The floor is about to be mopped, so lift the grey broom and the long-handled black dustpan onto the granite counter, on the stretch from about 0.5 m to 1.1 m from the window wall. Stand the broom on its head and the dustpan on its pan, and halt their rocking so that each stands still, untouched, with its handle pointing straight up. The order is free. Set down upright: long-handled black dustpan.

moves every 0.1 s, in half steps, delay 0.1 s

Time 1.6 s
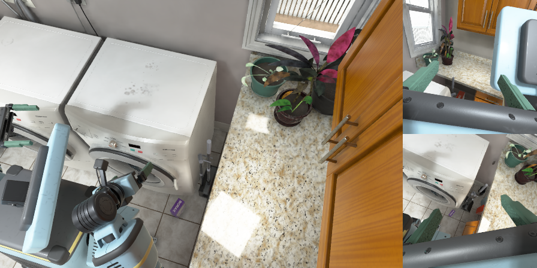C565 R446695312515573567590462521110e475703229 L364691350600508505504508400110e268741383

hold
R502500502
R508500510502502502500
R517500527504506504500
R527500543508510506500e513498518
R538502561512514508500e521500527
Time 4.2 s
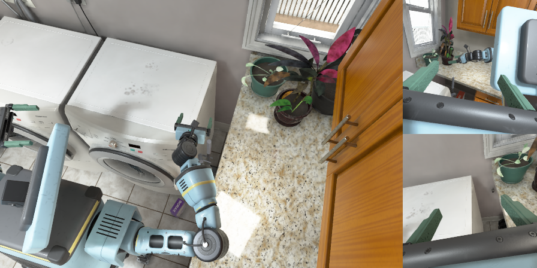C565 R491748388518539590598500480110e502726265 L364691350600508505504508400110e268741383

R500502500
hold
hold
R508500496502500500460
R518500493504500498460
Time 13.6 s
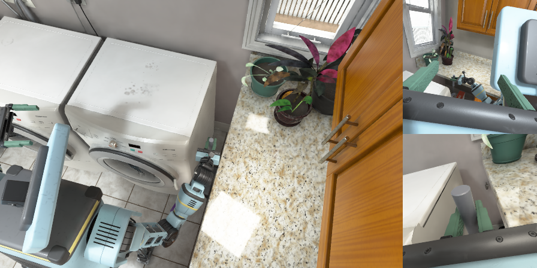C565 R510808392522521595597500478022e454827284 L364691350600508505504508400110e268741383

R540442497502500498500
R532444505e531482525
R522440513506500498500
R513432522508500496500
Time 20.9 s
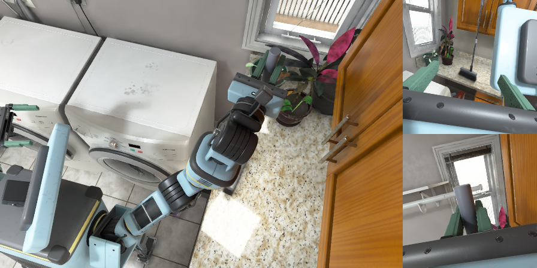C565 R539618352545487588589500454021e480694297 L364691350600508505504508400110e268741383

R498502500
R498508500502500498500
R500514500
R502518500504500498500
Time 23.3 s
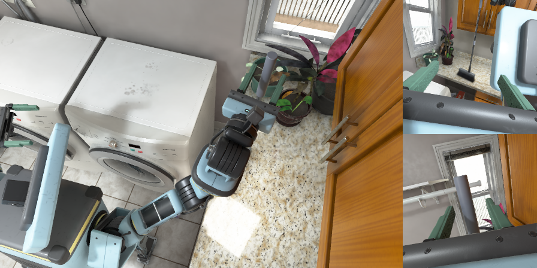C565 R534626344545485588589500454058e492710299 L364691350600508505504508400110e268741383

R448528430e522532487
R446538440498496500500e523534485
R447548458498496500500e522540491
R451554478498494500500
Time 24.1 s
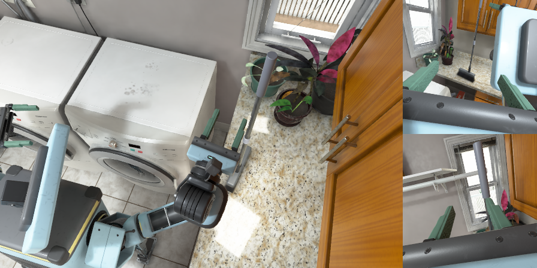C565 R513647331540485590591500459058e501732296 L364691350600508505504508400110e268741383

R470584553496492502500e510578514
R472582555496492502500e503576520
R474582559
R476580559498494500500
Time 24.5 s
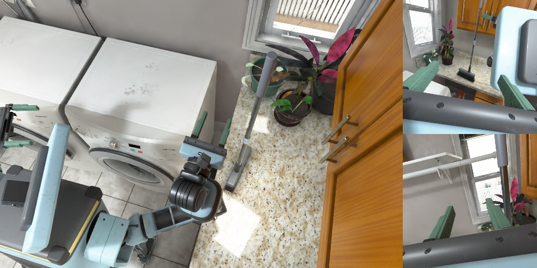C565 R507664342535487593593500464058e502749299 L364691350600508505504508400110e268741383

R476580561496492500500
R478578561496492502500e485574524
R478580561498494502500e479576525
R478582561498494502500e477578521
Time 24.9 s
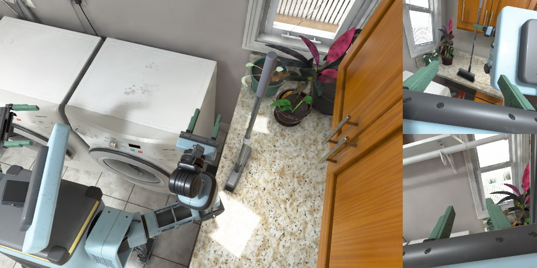C565 R502681355531489594595500469058e499765304 L364691350600508505504508400110e268741383

R478580561498494500500e473576517
R478578559496494500500e470572513
R478578559496494500500e468570509
R478578559498494502500
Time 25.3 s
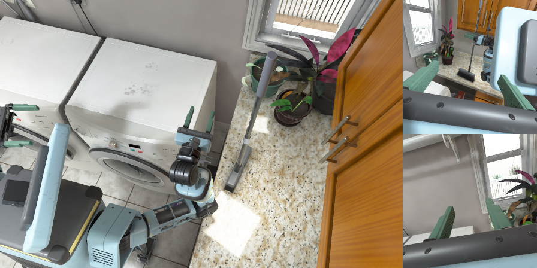C565 R497698368527491596596499473058e493781306 L364691350600508505504508400110e268741383

R480572555498494502500
R484556543498496500500
R489540530498496500500
R493524518
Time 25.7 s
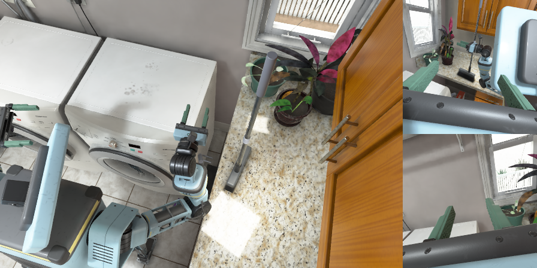C565 R493713379524492597597500476058e487792307 L364691350600508505504508400110e268741383

R498512508
hold
R500500500
hold
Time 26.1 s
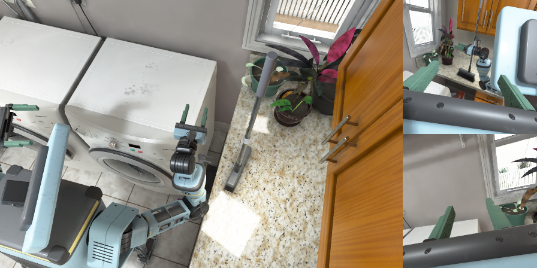C565 R492715380523493597597500477058e487793307 L364691350600508505504508400110e268741383

R500502500500500500495
R496512500498498500500
R490524498498496500500
R482548497498492500495
R474568495498488502500
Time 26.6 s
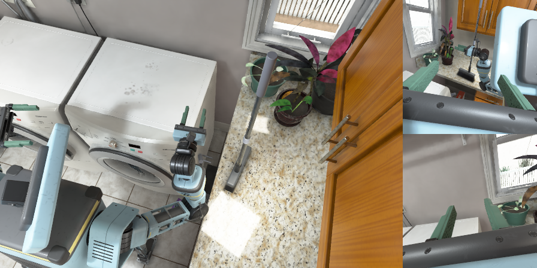C565 R490720380520494598598499480048e485798304 L364691350600508505504508400110e268741383

R470580491500486500495
R468584489502484500500
R468586487504482500495
R469584485506482500500e436570436
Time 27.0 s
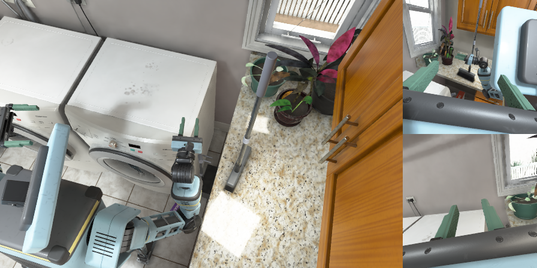C565 R484738378508493599600500492038e475813292 L364691350600508505504508400110e268741383

R471586483506484500500
R473586481506484500500
R473590477504486500500
R475594475502488500500
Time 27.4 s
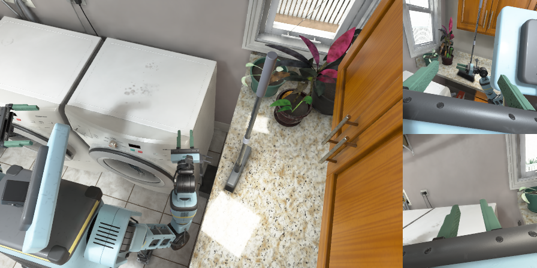C565 R478757374497489599600500503038e461825275 L364691350600508505504508400110e268741383

R477596475502488500500
R481598475500490500500
R483598477498494500500
R481598477498496500500
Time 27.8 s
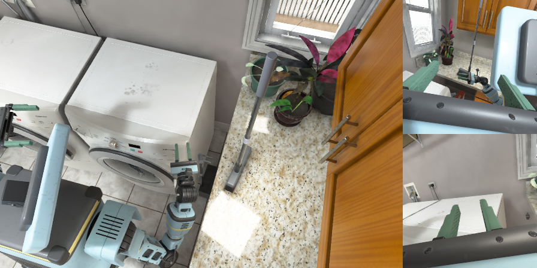C565 R473778368490489599599500510038e449828257 L364691350600508505504508400110e268741383

R483600479496496500500e440504448
R485602479494498498500
R487604484494502498500
R486606486492504500500
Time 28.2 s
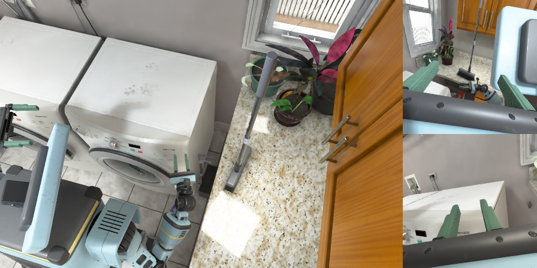C565 R469801364489492599599500511038e436828247 L364691350600508505504508400110e268741383

R490604488492504500500
R492604492492504498500
R496604496490506498500
R500604498490508500500
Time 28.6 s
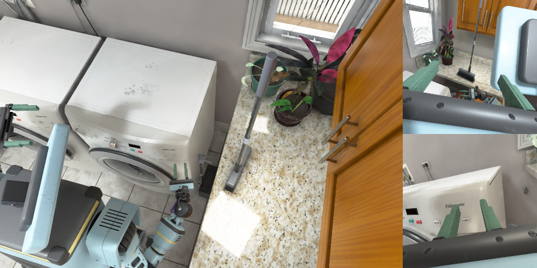C565 R468823362492498600600500508038e426829245 L364691350600508505504508400110e268741383

R508604500490510500500e463508521
R512602504490510500500
R520600511490510500500
R528598513492508500500
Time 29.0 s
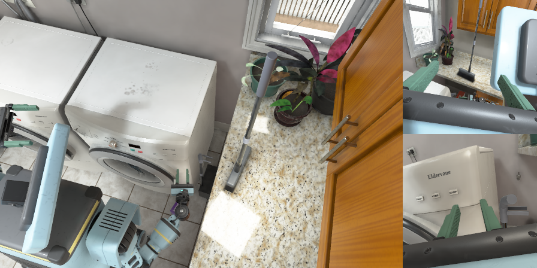C565 R470845363499505600600500501038e420830250 L364691350600508505504508400110e268741383

R537596515492508500500
R543596518492508500500
R549590522492508500500
R553584522492506500500
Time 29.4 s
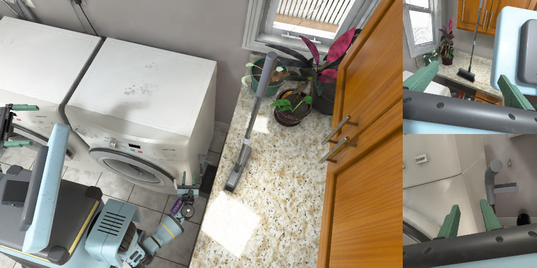C565 R479865367505509599600500495038e424833262 L364691350600508505504508400110e268741383

R553572520492504500500
R549560516494504500500
R536542511
R522524507
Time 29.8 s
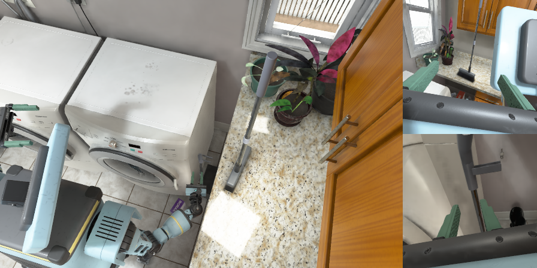C565 R489878370507512599600499493038e433833273 L364691350600508505504508400110e268741383

R510512502
R504504500498500502500
hold
hold
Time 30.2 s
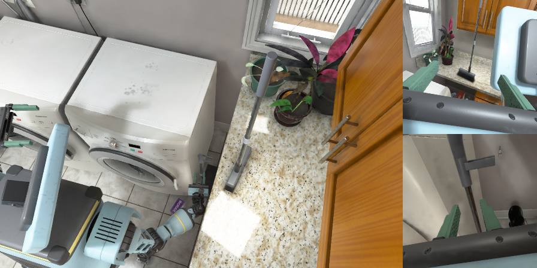C565 R490880371507513599600500493038e435833274 L364691350600508505504508400110e268741383

R500500506
R502502512498498500500
R503502524496494500500
R505504536496492500500
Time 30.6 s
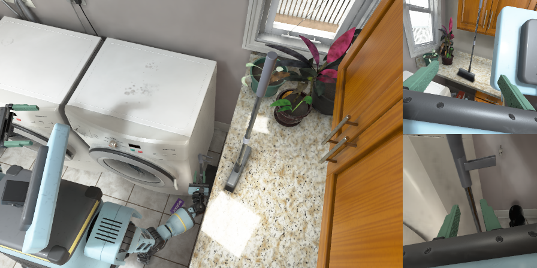C565 R490880373505515599600500495038e437833276 L364691350600508505504508400110e268741383

R506504548496492500500
R504508558494490500500
R504508562496492500500
R502508560496494500500
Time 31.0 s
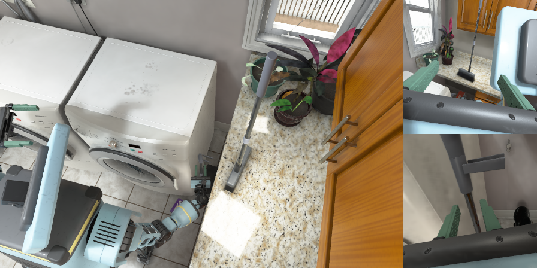C565 R491881385499517598600500501038e444830286 L364691350600508505504508400110e268741383

R500510552
R501508542
R499506530
R499504518
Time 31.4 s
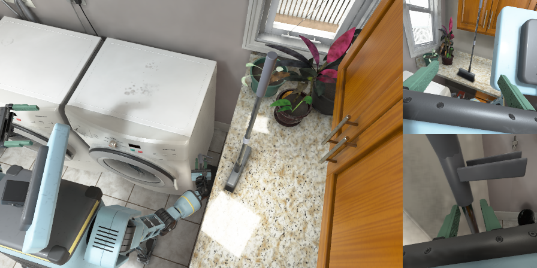C565 R491883395497519598600500503038e449827297 L364691350600508505504508400110e268741383

R500502508
hold
hold
R500500500500498500462
hold
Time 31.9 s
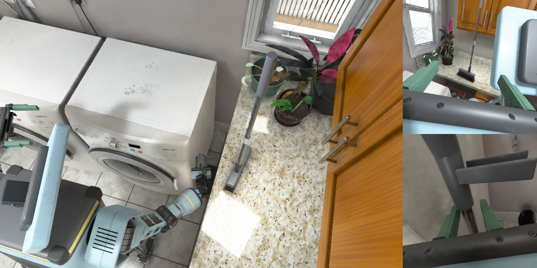C565 R491883396497519598600500503038e449826298 L364691350600508505504508400110e268741383

hold
hold
hold
hold
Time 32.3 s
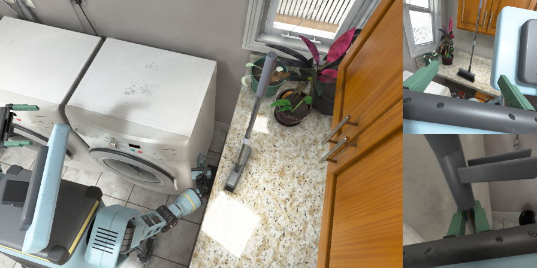C565 R491883396496519598600500504016e450826298 L364691350600508505504508400110e268741383

hold
hold
R502494498
R504484498500502500500
R506468494e479516471
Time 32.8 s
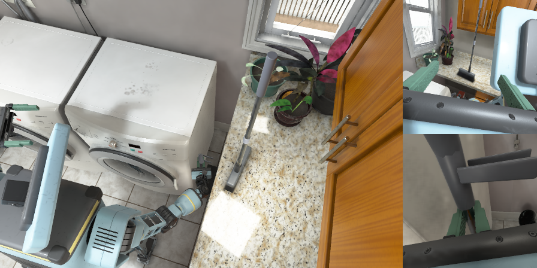C565 R491882395497520598600500503016e449827297 L364691350600508505504508400110e268741383

R506450488502504498500
R507436480502506496500
R503430476502508496500
R501430470502508496500
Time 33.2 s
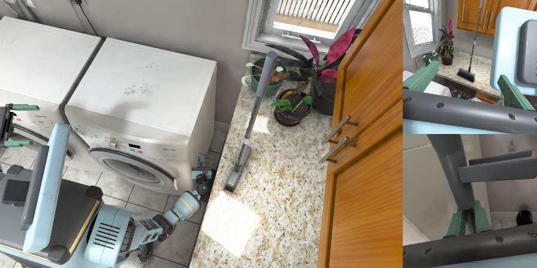C565 R493871391501520598600501499016e444831285 L364691350600508505504508400110e268741383

R497428468502508496500
R493424470502508496500
R489422472504508498500e484502445
R489426476504508498500
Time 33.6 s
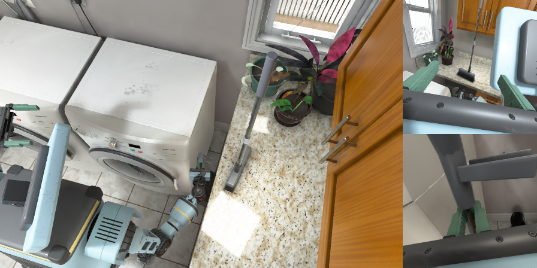C565 R492857385507520598600501493016e441832271 L364691350600508505504508400110e268741383

R491428482502506498500
R493428484502504496500
R492422486502504496500
R492418490e488502490
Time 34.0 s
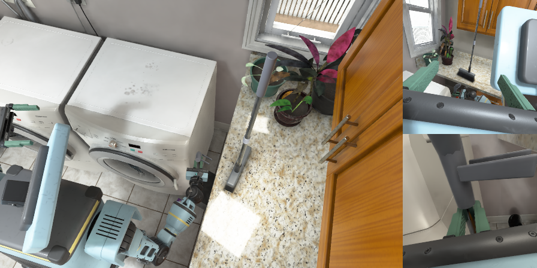C565 R490842381511519597599501488016e441831263 L364691350600508505504508400110e268741383

R492412492500502496500e484504503
R496410494502504498500
R498408496
R496410498
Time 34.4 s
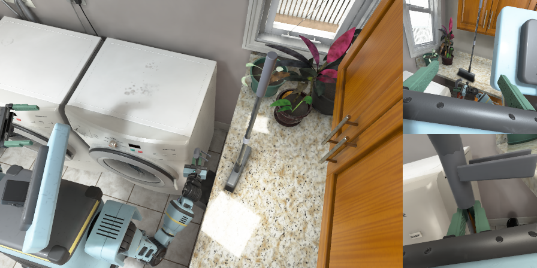C565 R489822379513520597599502486016e438832265 L364691350600508505504508400110e268741383

R500408498502502496500
R500410500
R500410500
R502410500
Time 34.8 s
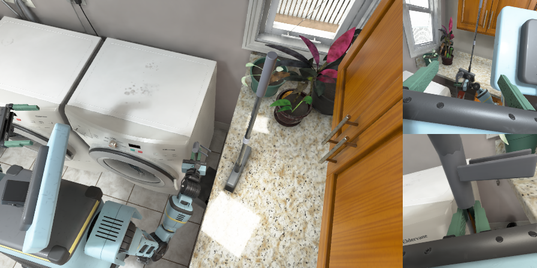C565 R489806379514519597599501485016e442832271 L364691350600508505504508400110e268741383

R502410502500502496500
R502412502
R504412502
R504412502e542482549
